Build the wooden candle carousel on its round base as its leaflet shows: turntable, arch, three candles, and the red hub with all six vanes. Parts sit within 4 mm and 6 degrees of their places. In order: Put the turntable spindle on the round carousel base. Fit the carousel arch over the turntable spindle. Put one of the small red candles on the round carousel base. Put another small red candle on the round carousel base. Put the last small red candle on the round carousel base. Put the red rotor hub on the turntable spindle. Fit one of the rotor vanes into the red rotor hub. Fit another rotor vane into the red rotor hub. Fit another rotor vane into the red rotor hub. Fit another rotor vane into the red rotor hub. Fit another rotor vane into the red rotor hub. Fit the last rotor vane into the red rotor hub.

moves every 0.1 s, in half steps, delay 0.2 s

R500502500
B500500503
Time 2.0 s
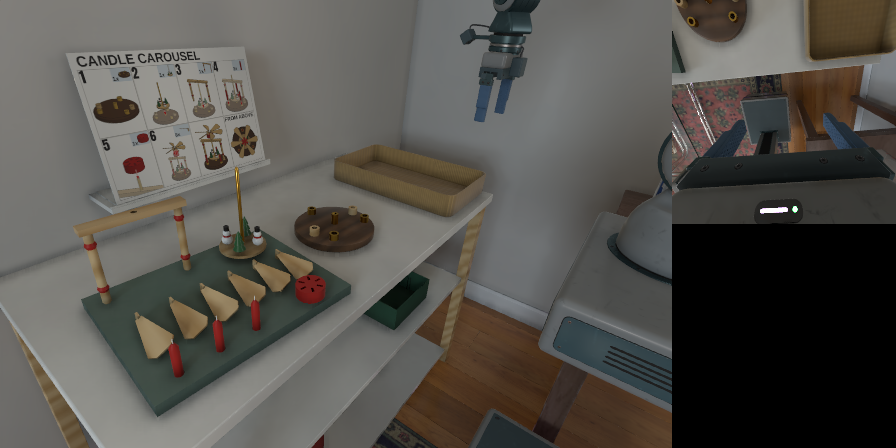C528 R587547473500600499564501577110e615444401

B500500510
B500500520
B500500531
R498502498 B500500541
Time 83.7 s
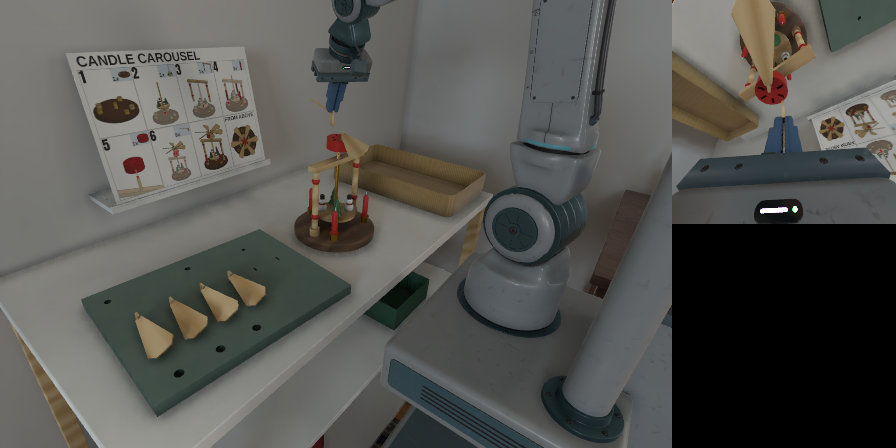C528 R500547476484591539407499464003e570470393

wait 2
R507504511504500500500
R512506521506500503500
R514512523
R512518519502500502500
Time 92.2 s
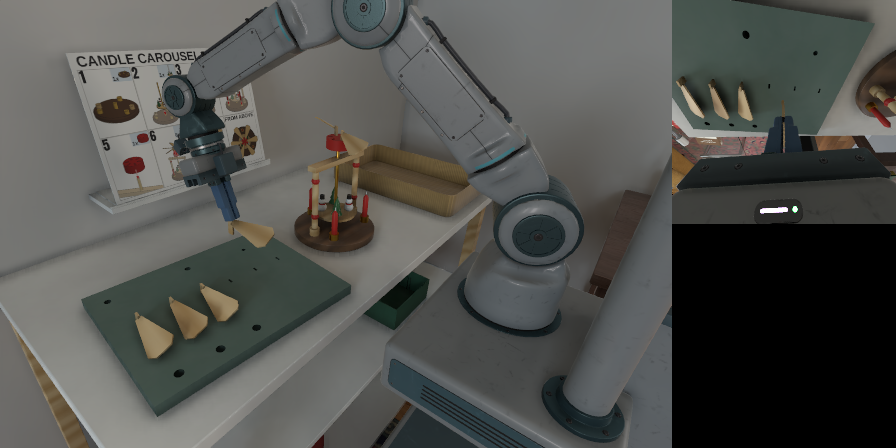C528 R455584426529595485545500589003e516496407

R537410585503436508500
R545416586502436504500
R553420587502436500500
R559424587503436494500
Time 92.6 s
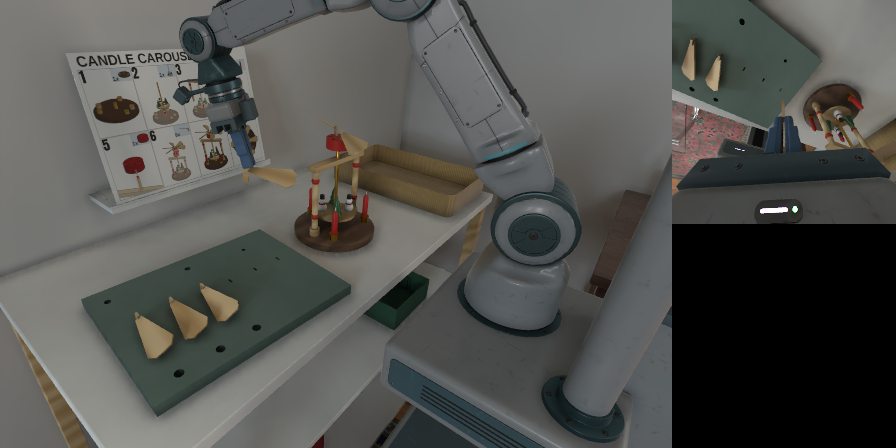C528 R463564444526597500499500600003e527488410

R565430588503436490500
R575436589507436487500
R581444587509438485500
R589456582511442485500
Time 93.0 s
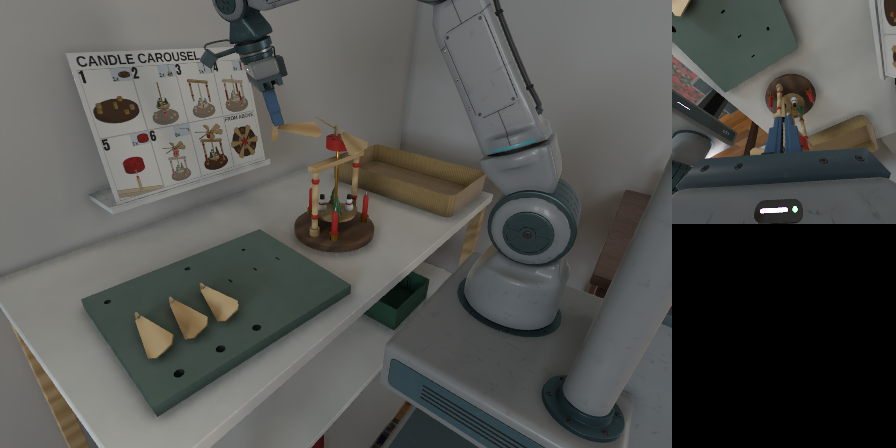C528 R477548463527595515453500588003e538482411

R594470574511450487500
R592492556509466491500
R577514539505480494500
R546530520
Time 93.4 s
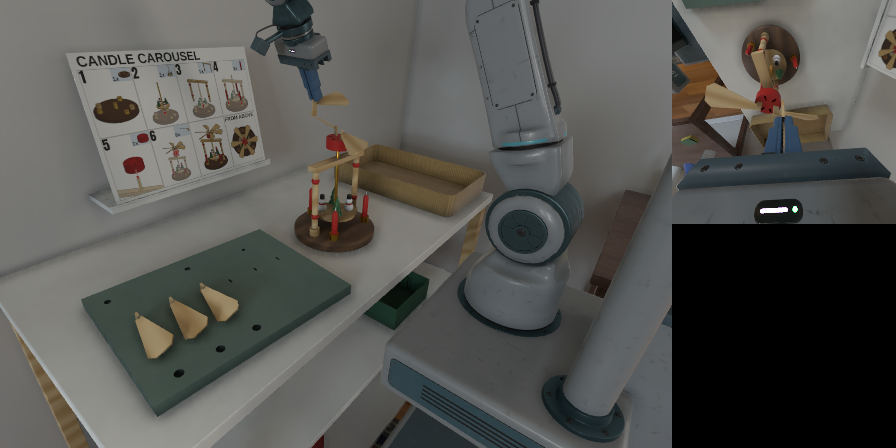C528 R496542478527591531425500566003e551476408

R520534506
R504522500
hold
R500502500
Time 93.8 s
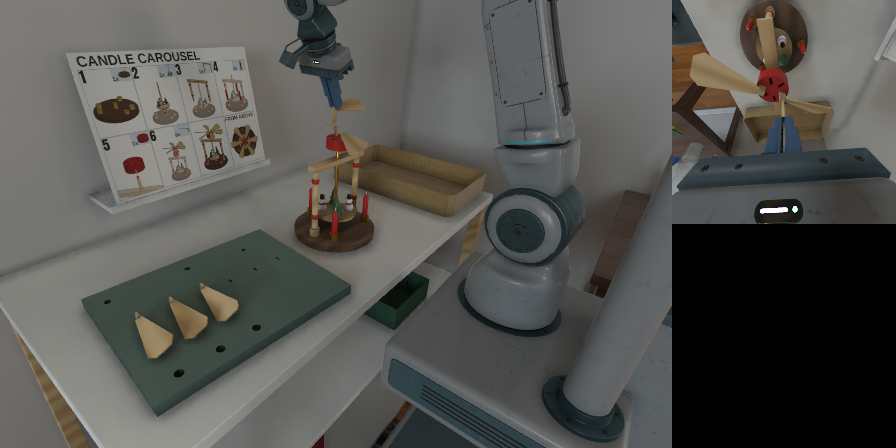C528 R503547481527591533422500563003e554475407

hold
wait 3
R512504501498498502500
R522508504496498504500
R526514504496498504500
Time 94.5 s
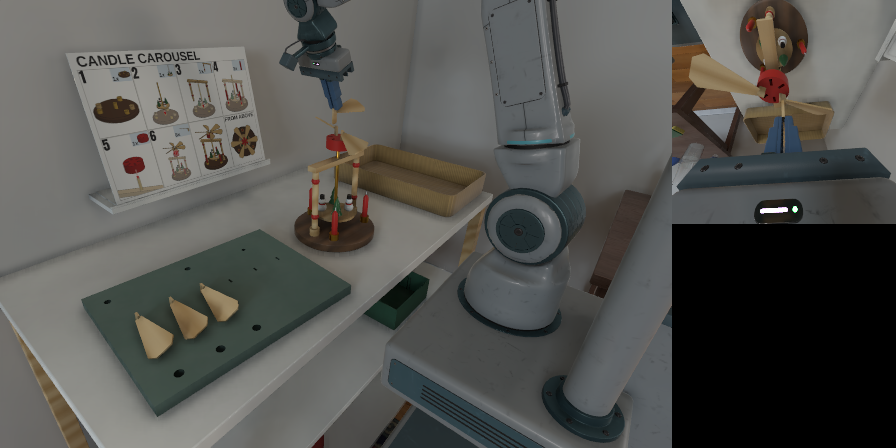C528 R503547481526591532422500563003e554475406

R522520504
R516524503
R512524501
R504516500500500502500
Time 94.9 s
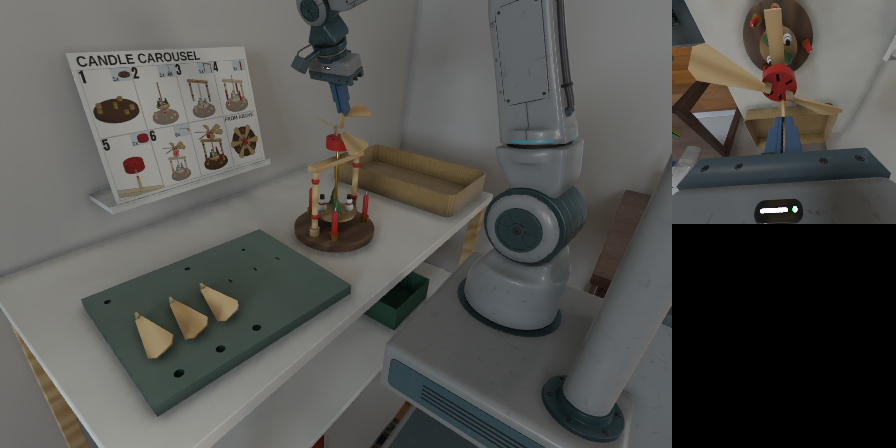C528 R508551482525592531422500562003e556474406

hold
R500502500
hold
hold
R500506500
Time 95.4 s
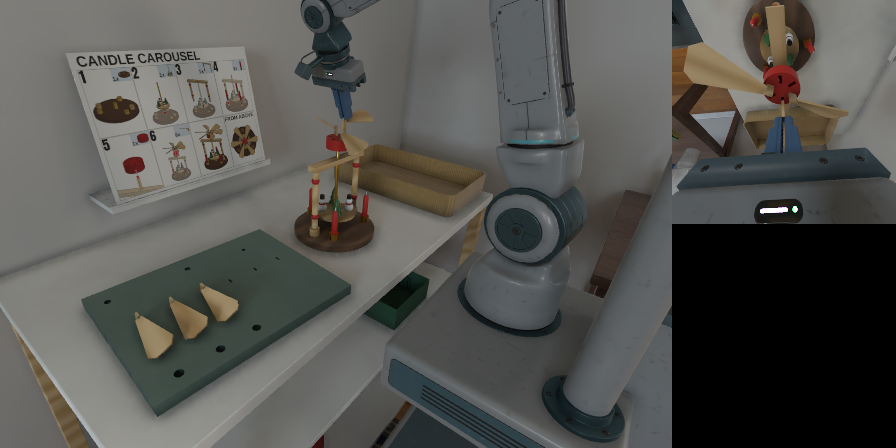C528 R509552482524592531422500562003e557474406

R500510500
R500514500
R500514500
R500512500
R500512500
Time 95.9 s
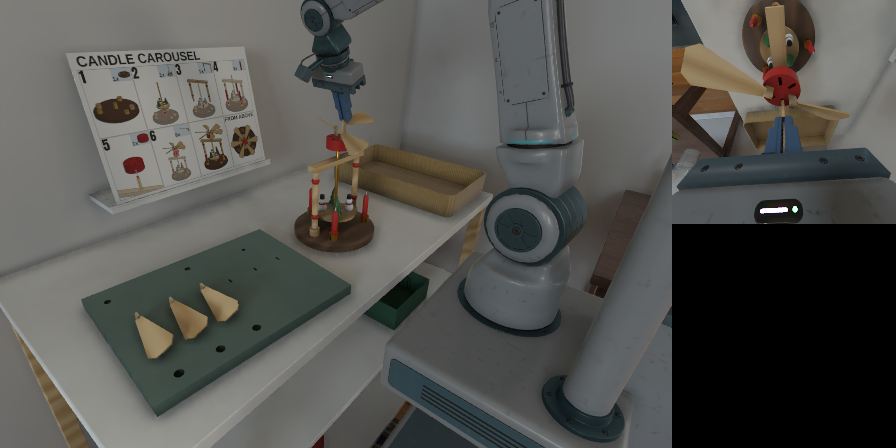C528 R509554482524592531422500562003e556474406

R500514498
R500514498
R500512500
R500512500
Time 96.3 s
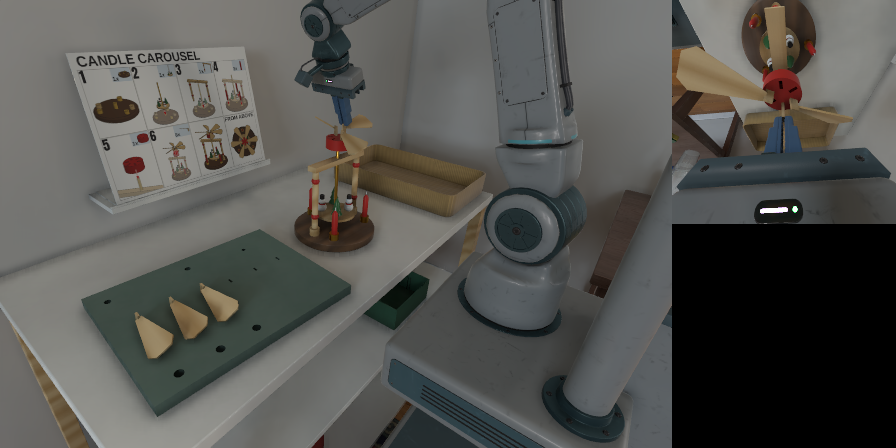C528 R509557482524592531422500562003e556475407

hold
hold
R500502500
hold
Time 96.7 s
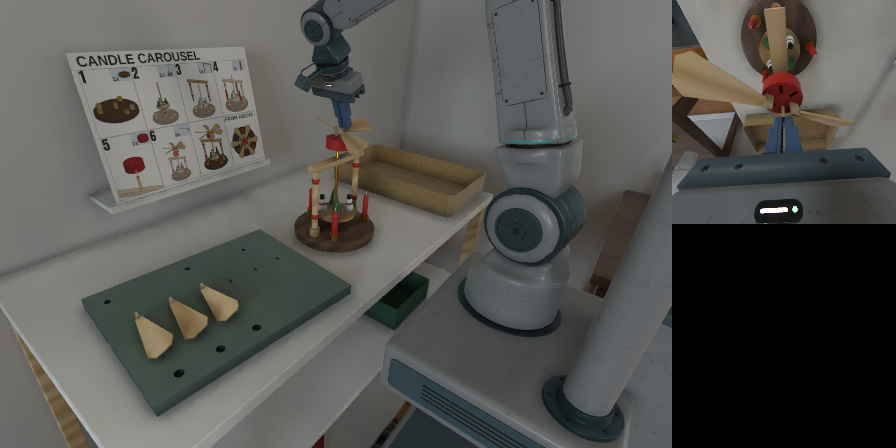C528 R509558482524592531422500562003e556475407

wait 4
R500502500500500500510
R500502500498500498506
hold
R498502500500500500500
R500502500
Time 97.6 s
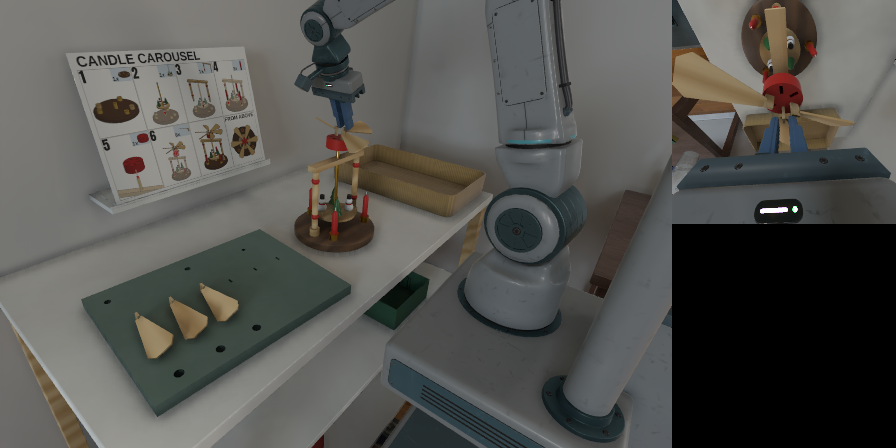C528 R509558482525592530422501562008e555475407

hold
hold
hold
R500482500
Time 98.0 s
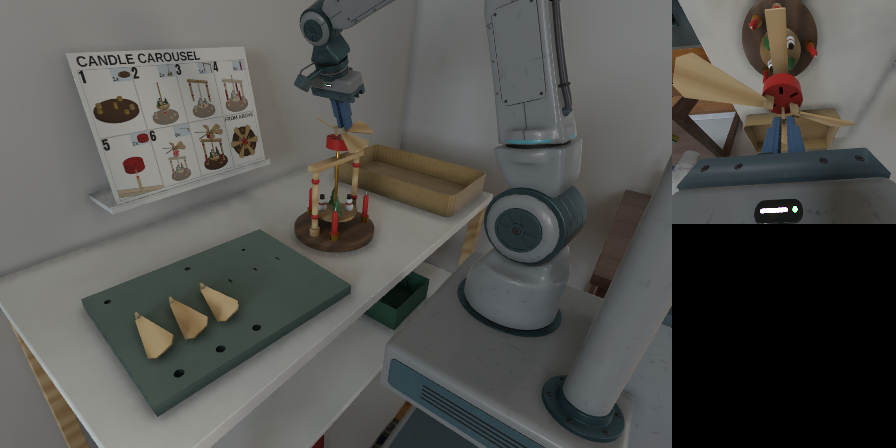C528 R509558482524592530422500562008e555475407

R496462496
R486462481500502500500
R469476461500508500503
R447498437500520500500
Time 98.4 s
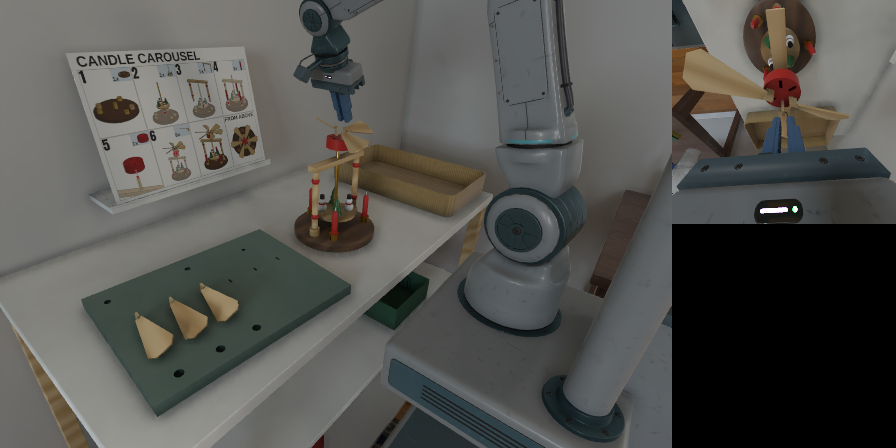C528 R507552480525592530422500563008e556474406

R431518418500532500500
R424536407500546500500
R422546403500558500505
R422552403500564500500
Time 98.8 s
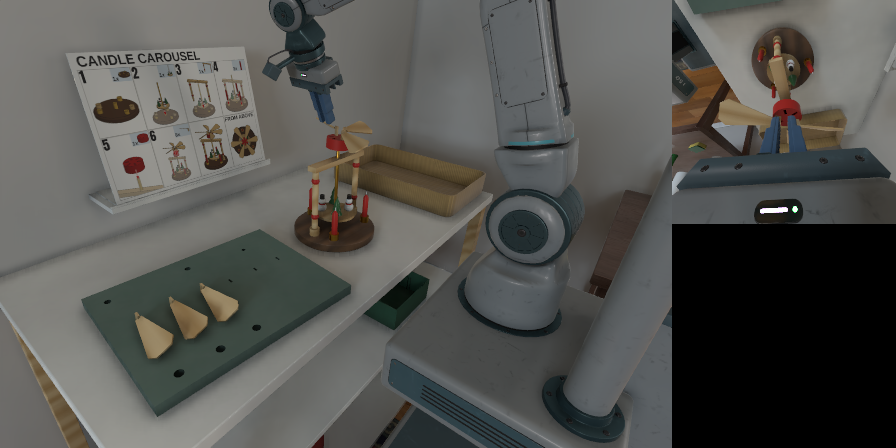C528 R494554464531592524438500579011e549476406

R422558403500566502500
R424562403498566502500
R424564405498566502504
R424568407498566500500
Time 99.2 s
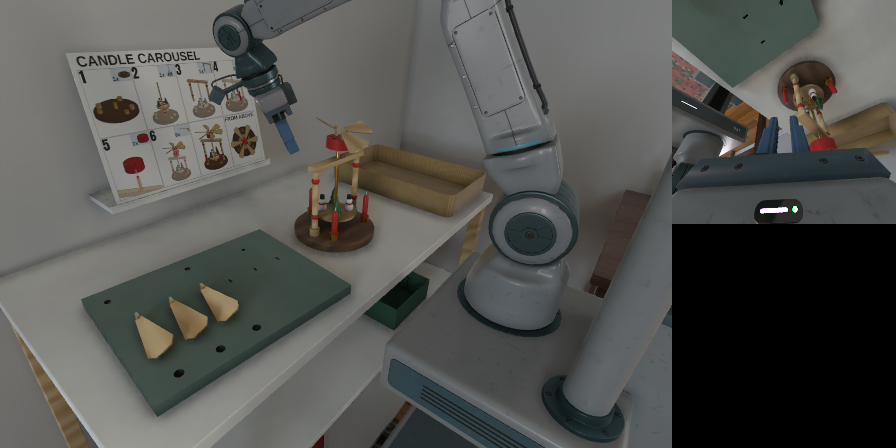C528 R477565443539592507482500598016e532484407

R426570407498566500500
R427574411500566502500
R427578413500564502500
R427584415498562502500
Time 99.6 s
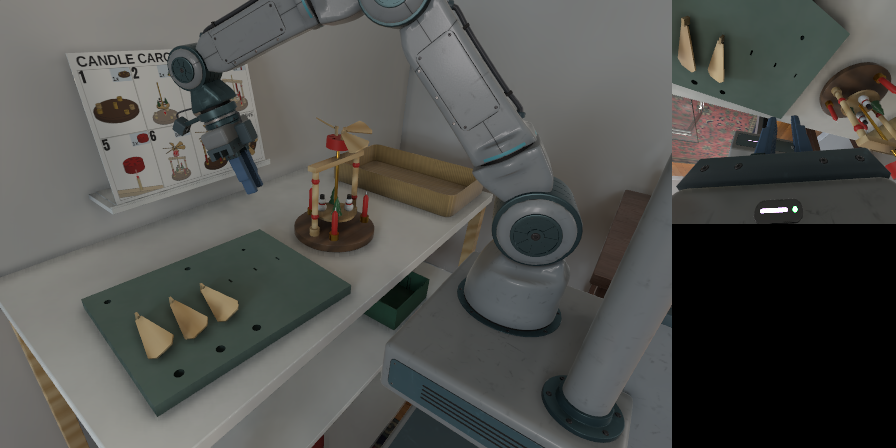C528 R461580423538592489530499595020e518494407

R430590422498558502500
R441594435498544502500
R452594448500530502500
R470580471500516502500
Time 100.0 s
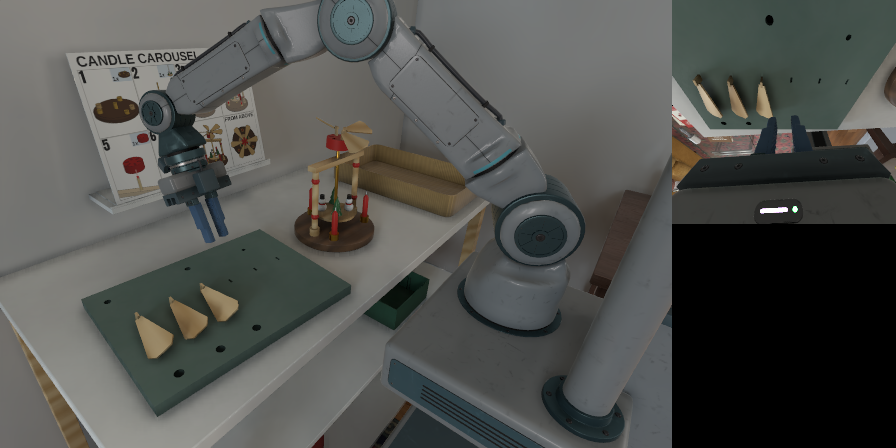C528 R447598406531591474565499576020e506505404

R487560491
R498532502
hold
hold
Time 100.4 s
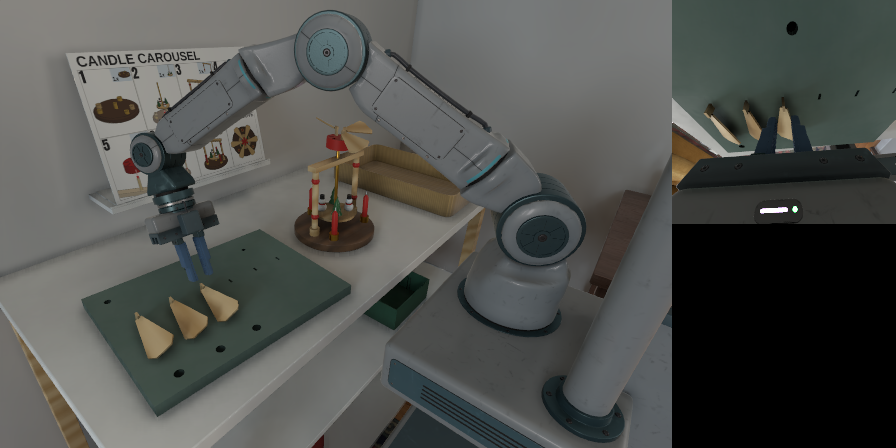C528 R443611402529592472570500571020e500512404

hold
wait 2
R500512500500500500497
R500520500500500500494
R500524500
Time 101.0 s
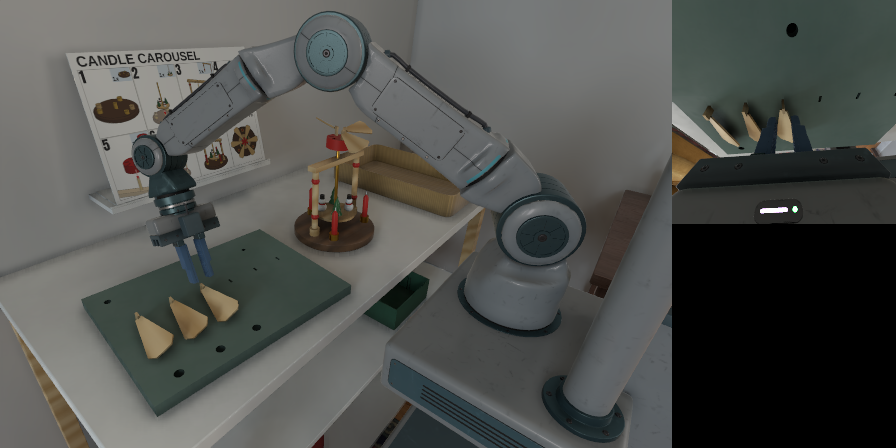C528 R443611402529592472570500572020e500513404

R500520500498500498500
R500512500
R500506502500500500500
hold
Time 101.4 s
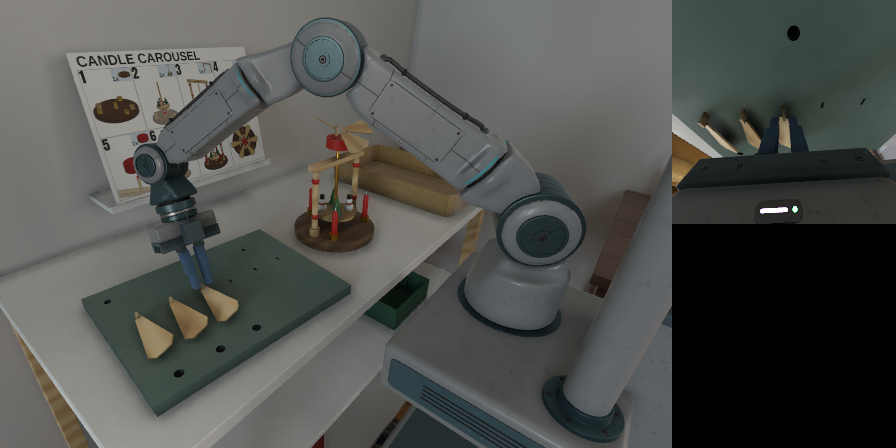C528 R443615402530591472570500572014e499515405

hold
R500502500500500500486
hold
hold
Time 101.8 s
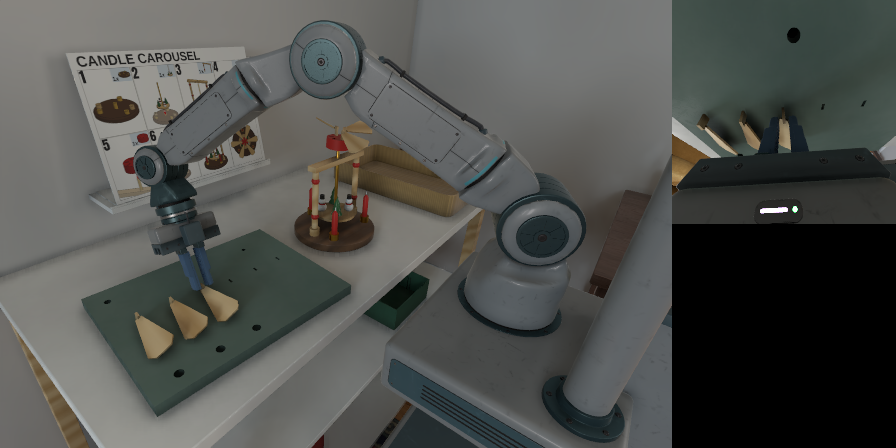C528 R443616402529591472570500572013e499515405

hold
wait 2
R500478500
R504452502
R515424513500506500500
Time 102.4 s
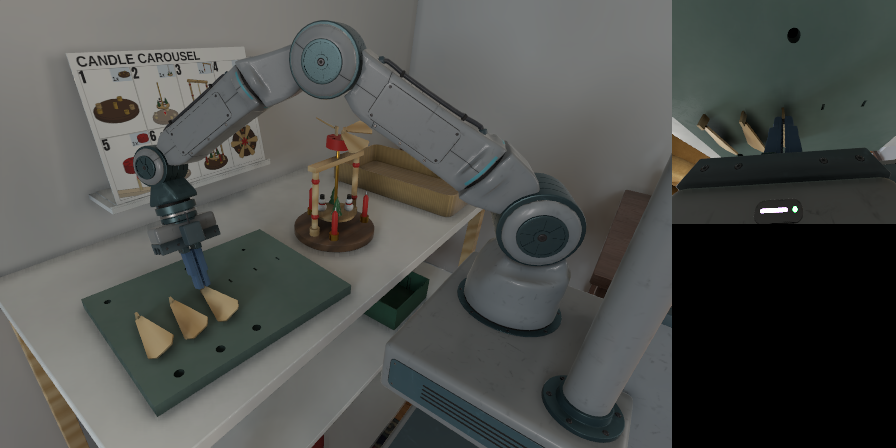C528 R443615402529591472570500572003e499514405

R528408528500514500500
R542400546500526500500
R557400555498538498500
R565406566498550498500
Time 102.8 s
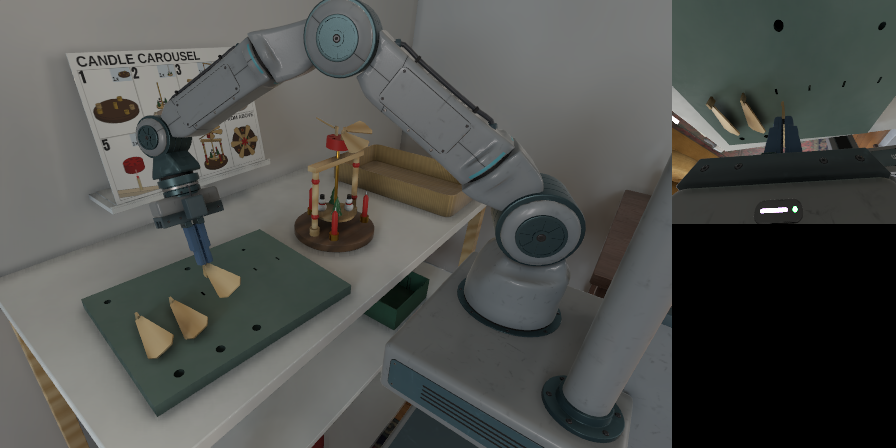C528 R447598406527592470575500566003e509502406

R568414572500556498500
R570420574500556500500
R572424576498556500500
R573428581498556498500
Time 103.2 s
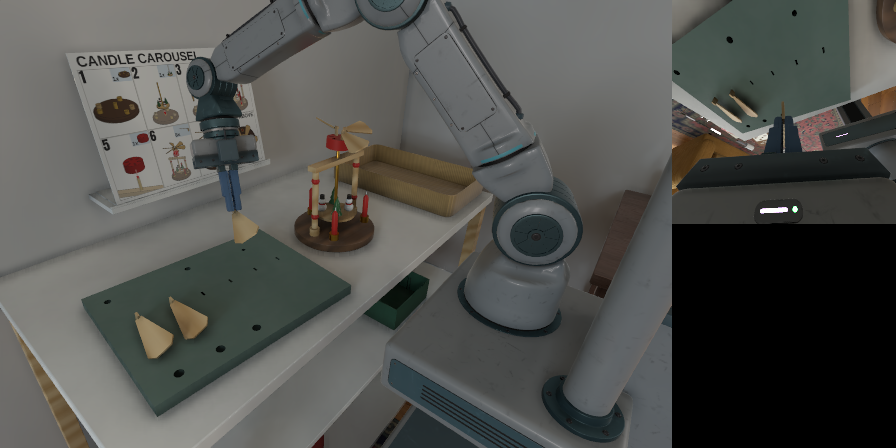C528 R460578421514591462594500534003e527487408

R573430583498556498500
R575434583500556500500
R579438585500556500500
R579442587498556500500
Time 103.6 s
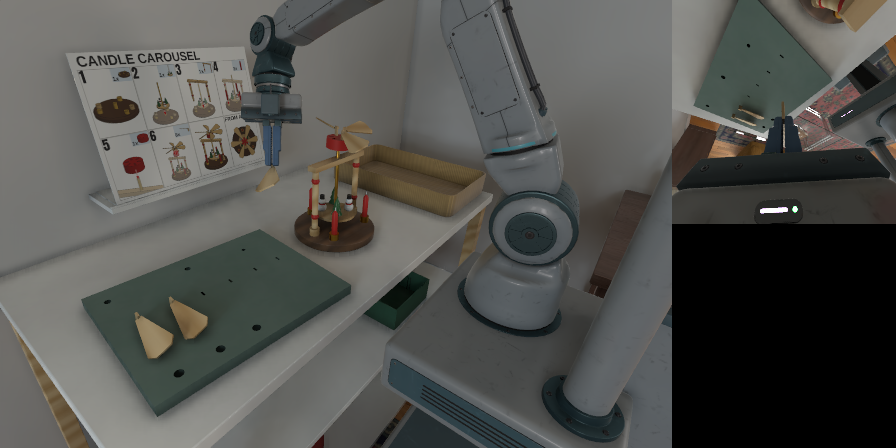C528 R476562438497591458600500492003e543479408

R578446591498554500500
R580452593500550498500
R583458589500542498500
R574474579500528500500
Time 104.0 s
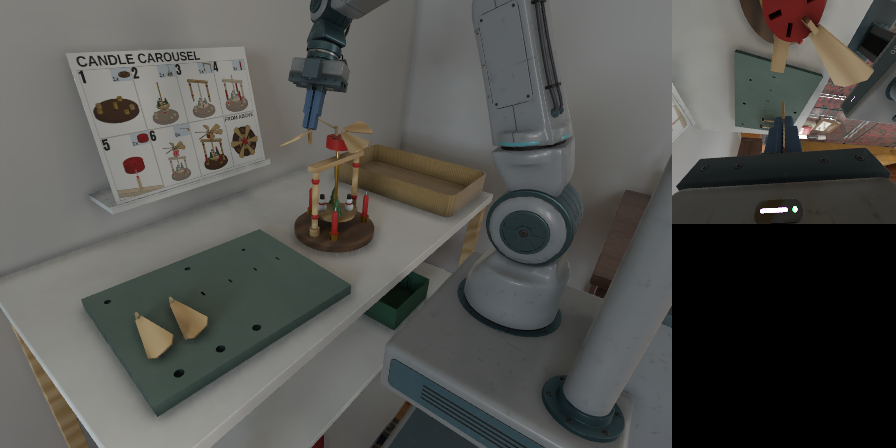C528 R493549457480591462588500453003e554475409

R559492563500514500500
R533514537
R513528515
R504522504
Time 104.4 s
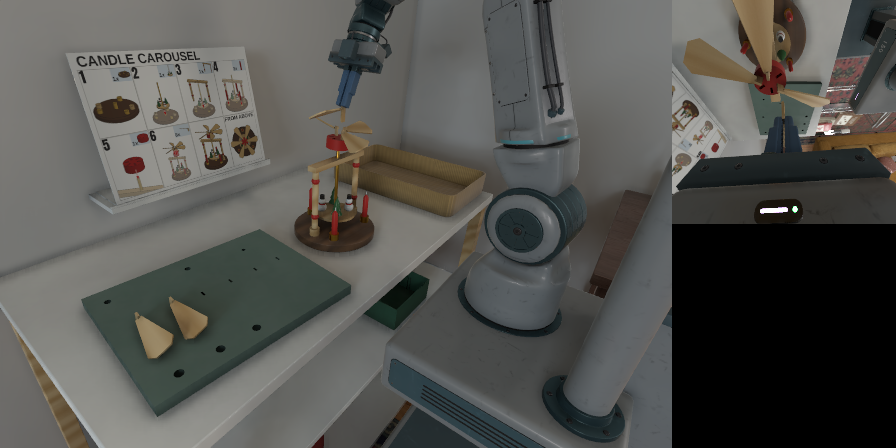C528 R507544473474591466578499438003e556476412

hold
hold
hold
hold
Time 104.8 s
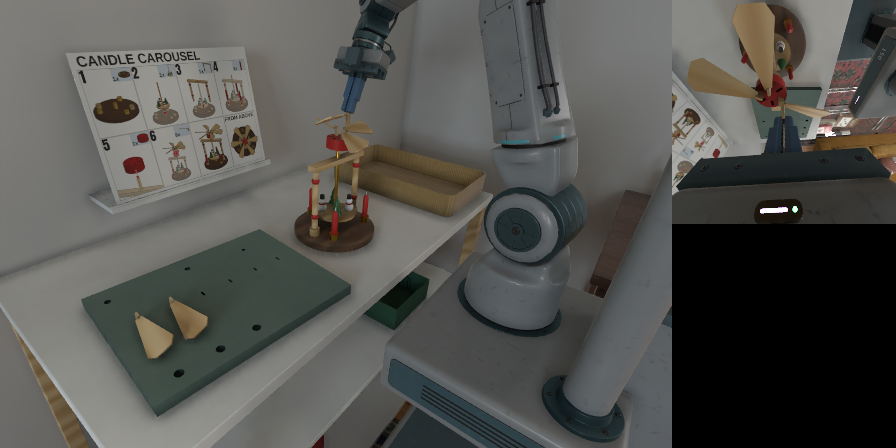C528 R508547474475591467578499438003e556476413

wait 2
R486502499498502502500
R472504498496504502500
R468510497496502502500
R474516498498502502500
R482522498
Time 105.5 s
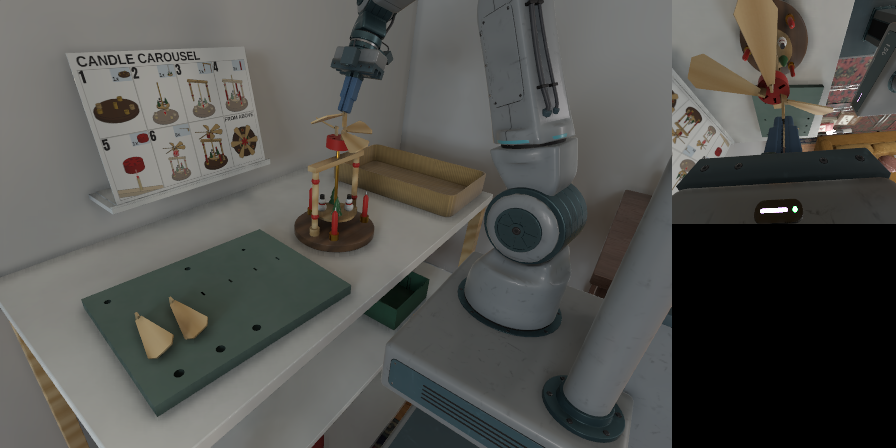C528 R505548474473590465577498437003e554477415

R488526499
R494518499
R498508498
hold
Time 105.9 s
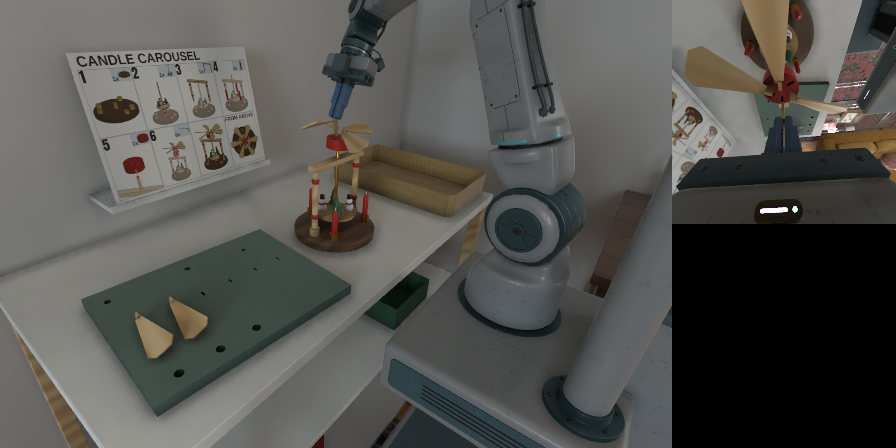C528 R501552473473590465577499436003e552478416

hold
hold
R502506502
R502510502
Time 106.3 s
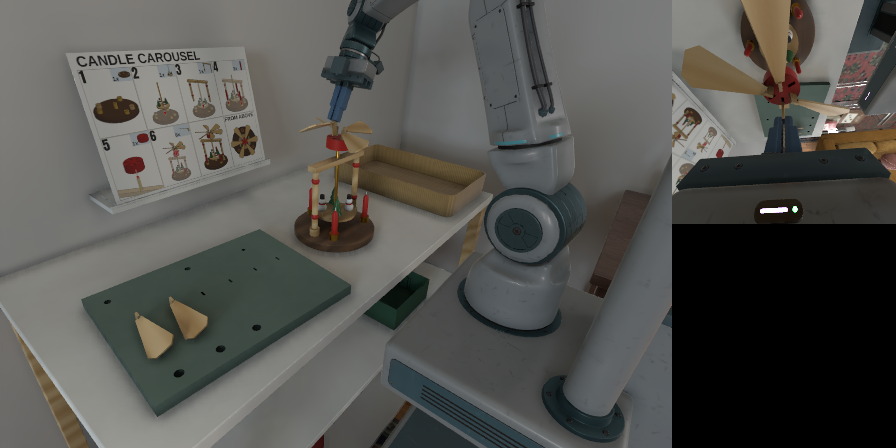C528 R501552473472590465577499436003e552478415

R500512500
R500512498
R500512498
R500512500
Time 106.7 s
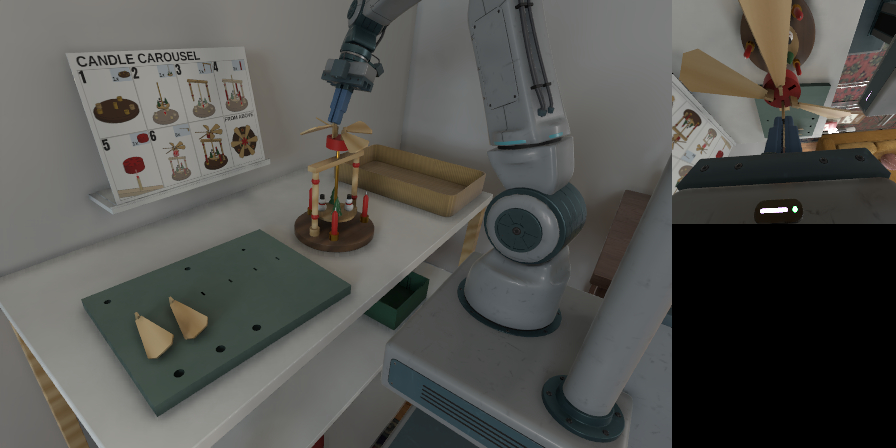C528 R501554473472590465577499436003e552478416

R498512500502500498500
R498510500504500496500
R498508498504500496500
R498510498504500496500
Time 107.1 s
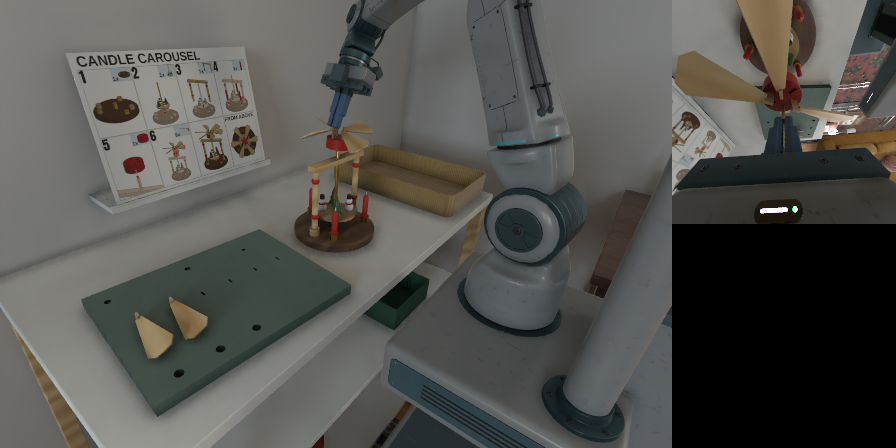C528 R501556473474590466577499436003e551478416

R498510500506500497500
R498510500506500497500
hold
hold
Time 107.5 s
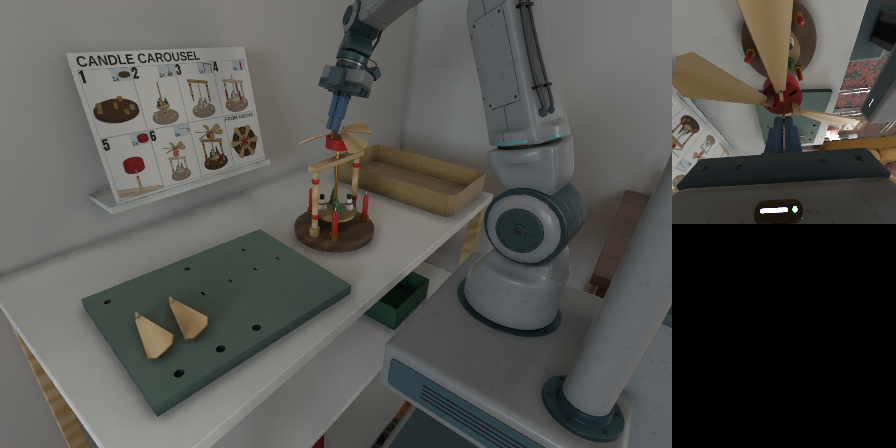C528 R500558473476592470577499436003e551478414

hold
R500502500500500500510
R500502500500500500506
hold
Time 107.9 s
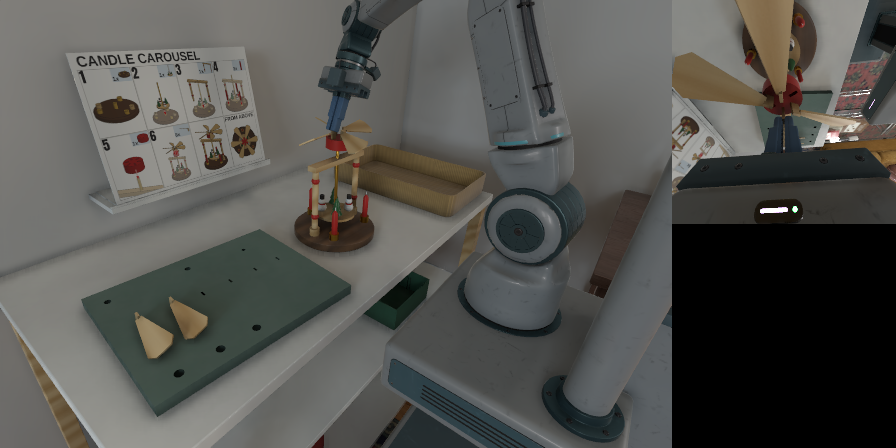C528 R500558473476593470577499436013e551478414

hold
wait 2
R500482498
R497462494
R482450478500498500500
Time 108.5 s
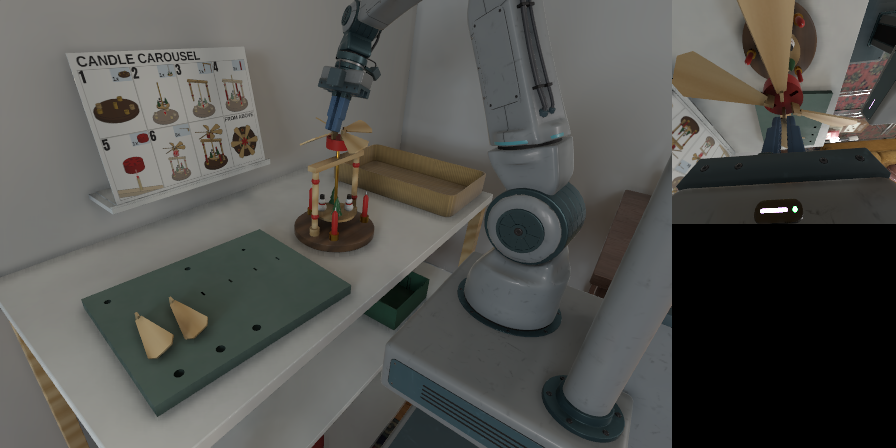C528 R500558473476592470577499436008e552478414

R464452457500492500503
R440466431500482500500
R425486411500472500500
R418504401500462500500
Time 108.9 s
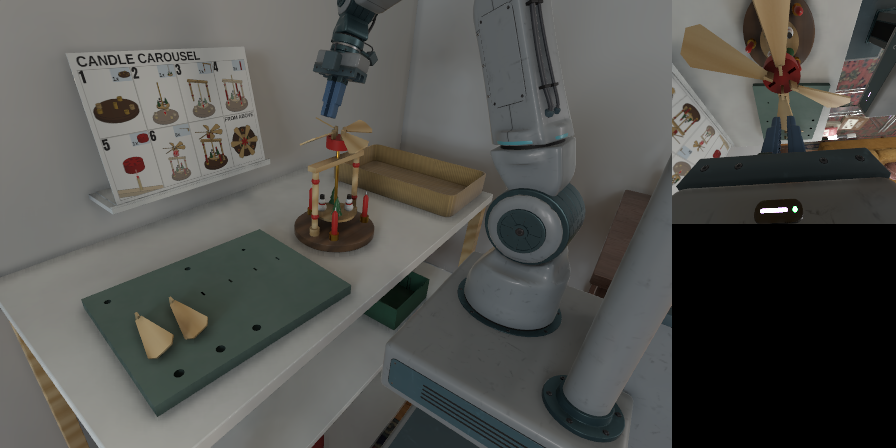C528 R495547466478593469580499439011e553476409

R418518401500454500504
R420530403498450500500
R420538405498450502500
R422546407498450502500
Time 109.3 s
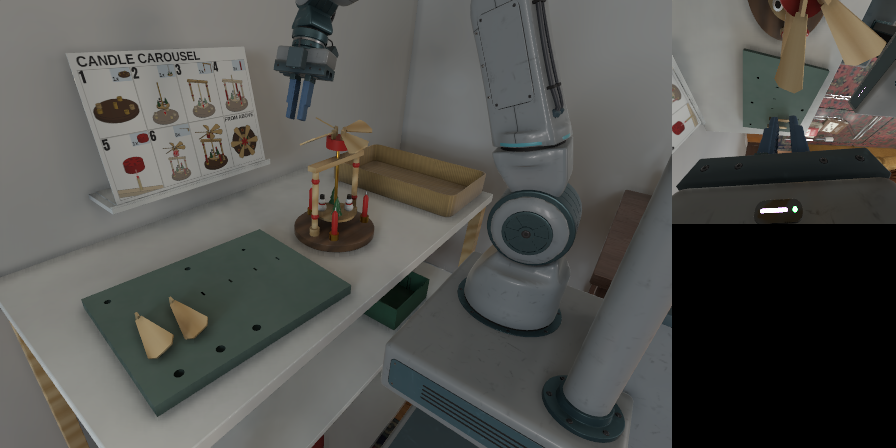C528 R477548445488593464594499466015e546477406

R426552409500450500504e435528490
R427560411500450500500
R427566413498450502500
R431570420498450502500
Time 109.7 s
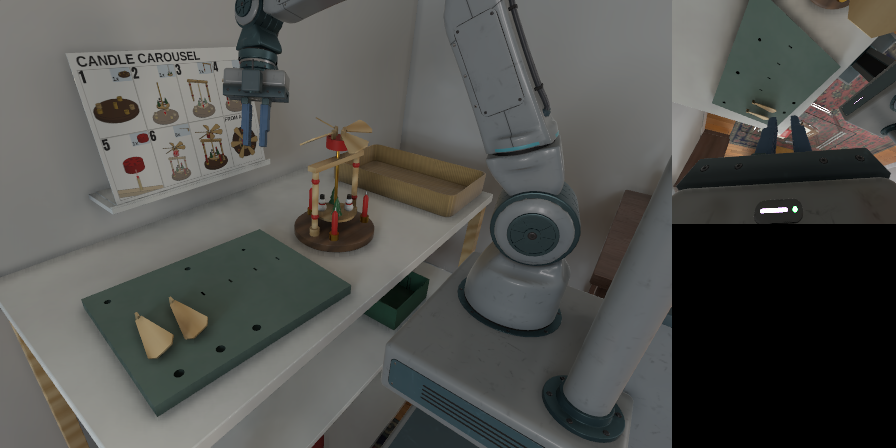C528 R461558425502592462600499503019e532484405

R434576424500450500500
R436584424500450500500
R440590429498450502500
R445598437498454502500
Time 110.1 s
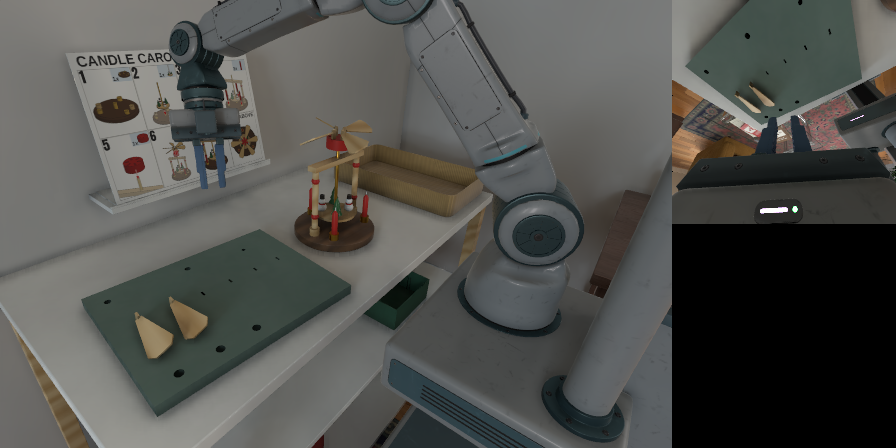C528 R446574408516592464592499540019e515495403

R450604446500460500500
R460610456500472500500
R471608467500482502500
R485586483500492502500
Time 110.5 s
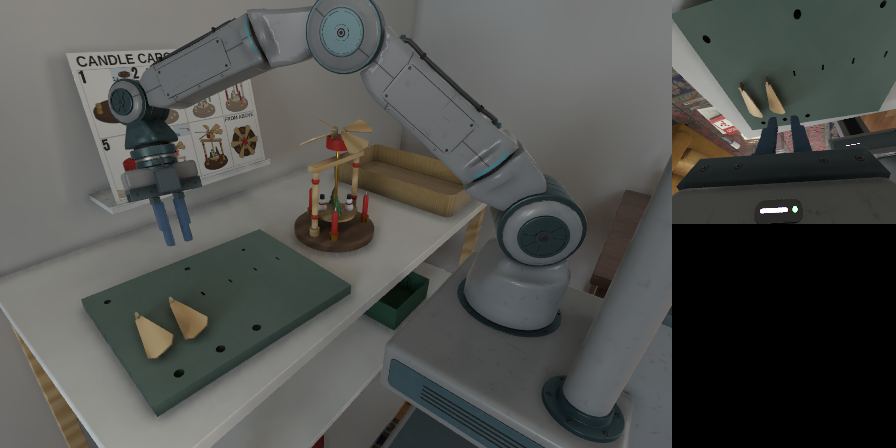C528 R435595395528592471574499567019e499513400

R495558494
R500530500
hold
hold
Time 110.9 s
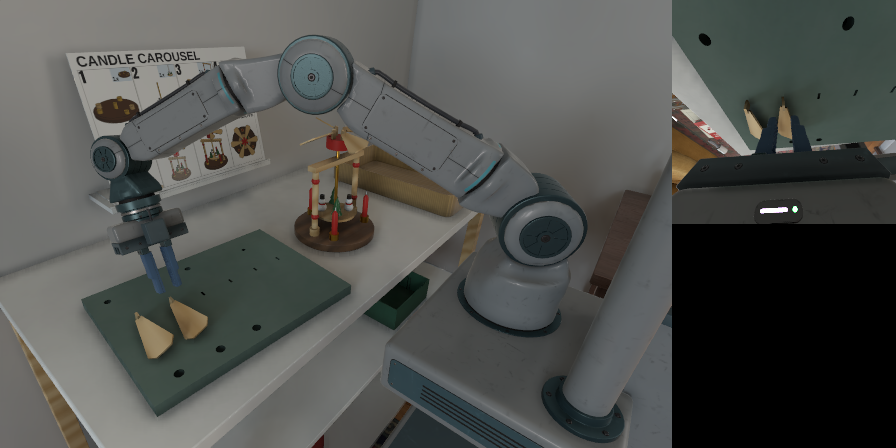C528 R432611391529592472570500571019e495520399

hold
R500510500500498500500
R502518500500498500495
R502522498
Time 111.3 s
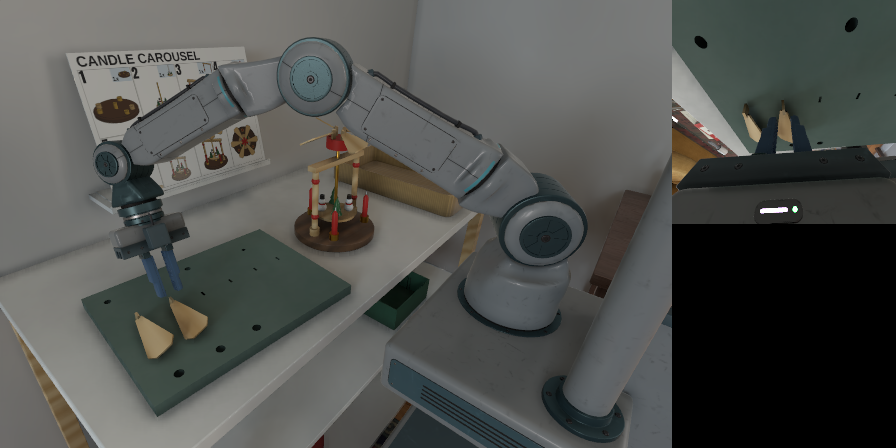C528 R432612392529592472570500571019e495520399

R502520498
hold
hold
hold
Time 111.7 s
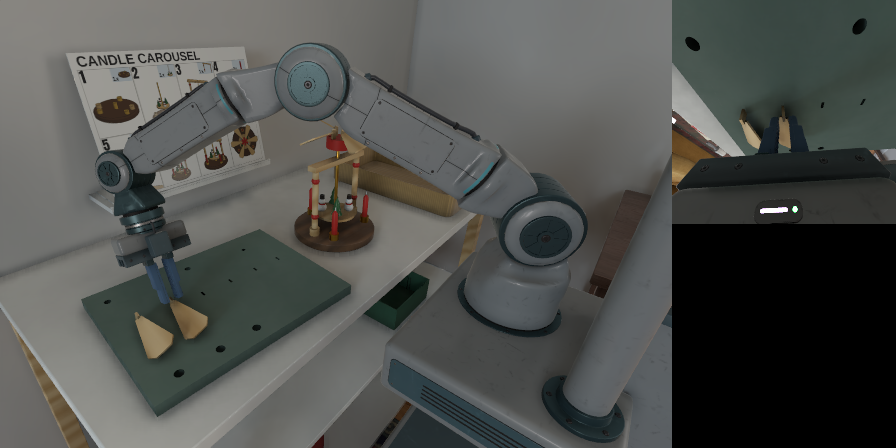C528 R433616391529592472570500572014e494522399

R500502500500500500486
hold
hold
hold
hold
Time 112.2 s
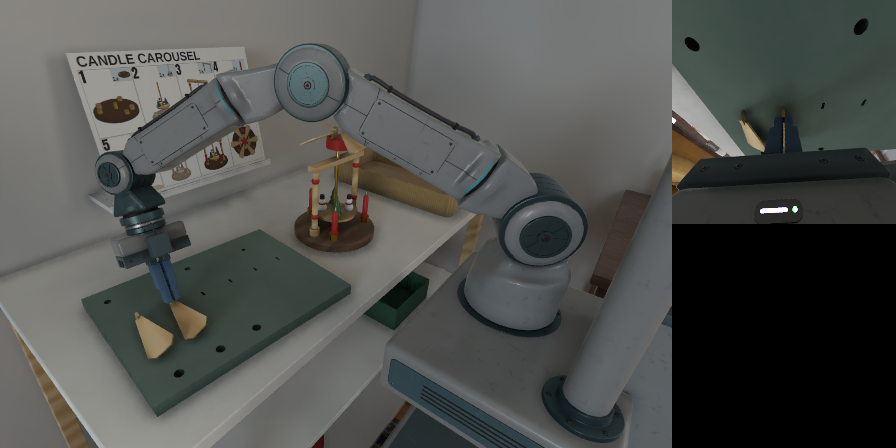C528 R432615391529592472570500572003e494522399

hold
R500480500
R502452502
R509420509500506500500
R519400518500516500500
R529388531500536500500
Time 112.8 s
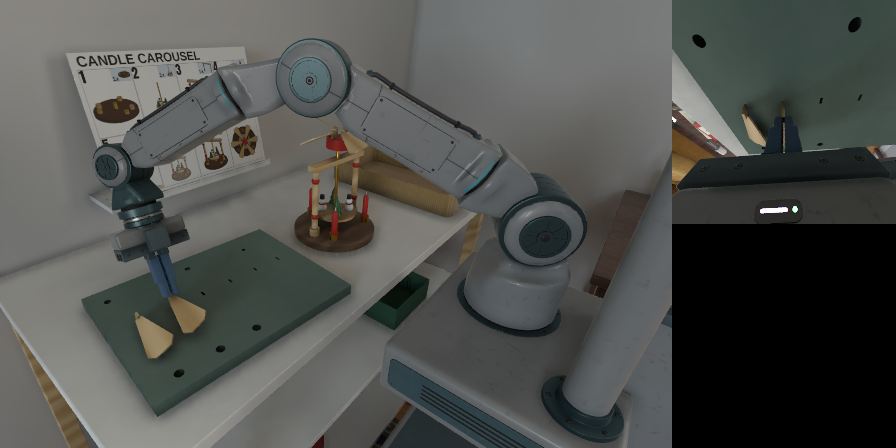C528 R433608391529592472570500571003e497516399

R541388542500554500500
R548392552498570498500
R553398559498578498500
R558404567498582500500
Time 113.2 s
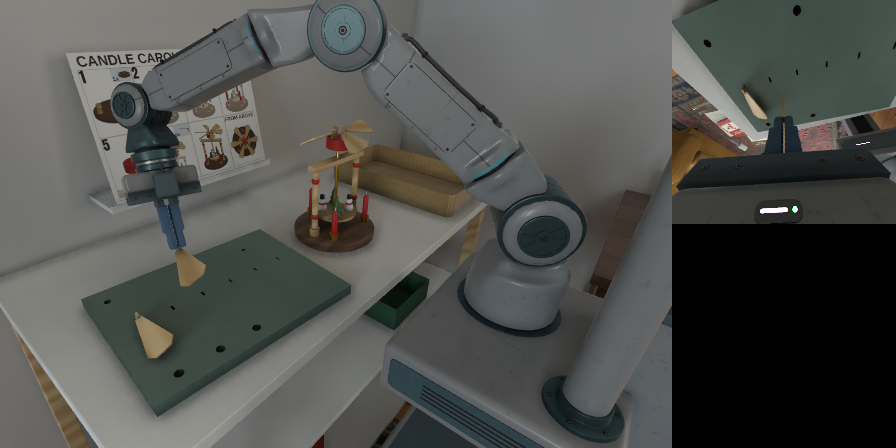C528 R439584399518592465589500546003e512498402

R562410572498584500500
R564418576498586500500
R567424580498584500500
R571430586498584500500
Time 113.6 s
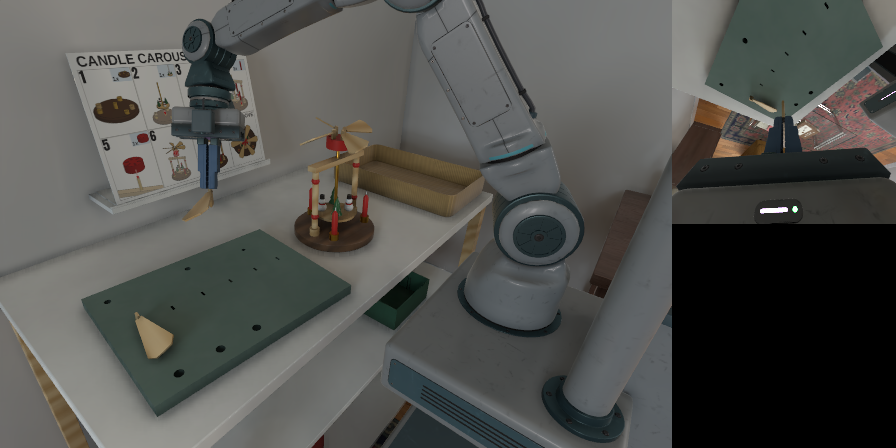C528 R452564413494591460599500486003e534481402

R574436591500584500500
R576442595500584500500
R578448597500584500500
R582456601500586500500
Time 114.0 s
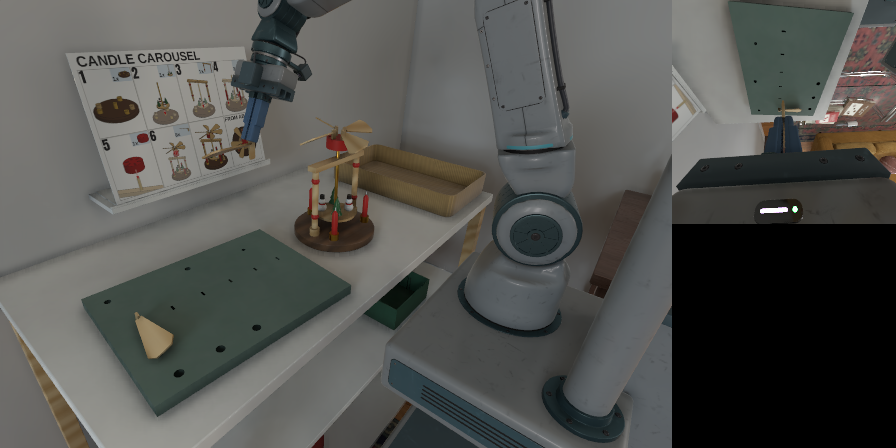C528 R467548432471591470571500430003e555473397

R586466602500584500500
R589478604500576502500
R589492604500566500500
R580514593500546500500
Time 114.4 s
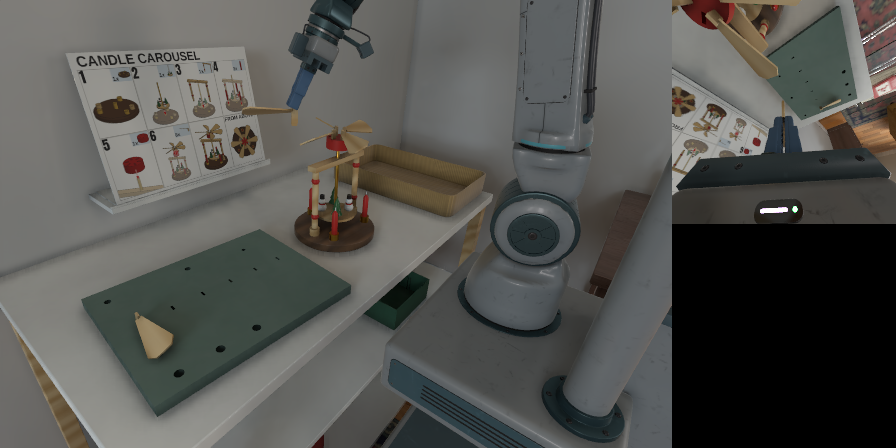C528 R485539454458591493517499401003e569470393

R566532574500528500500
R540546546500514500500
R518546520
R504530504502500498500
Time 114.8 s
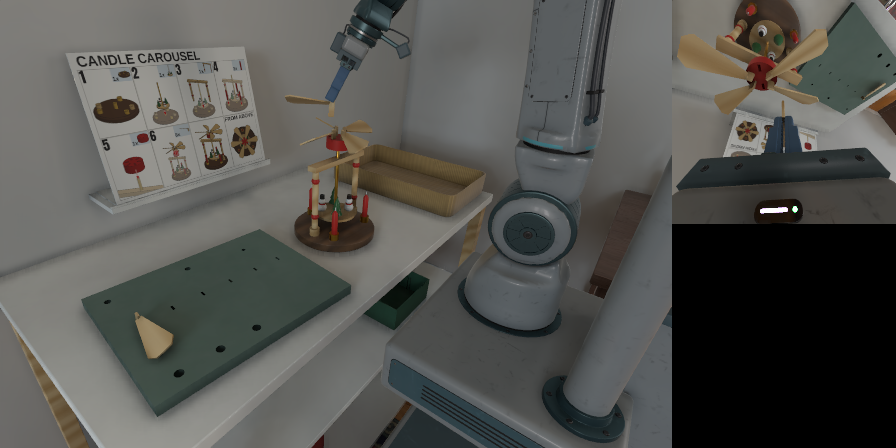C528 R501543472457590505486499401003e570470395

hold
R500502500
hold
hold
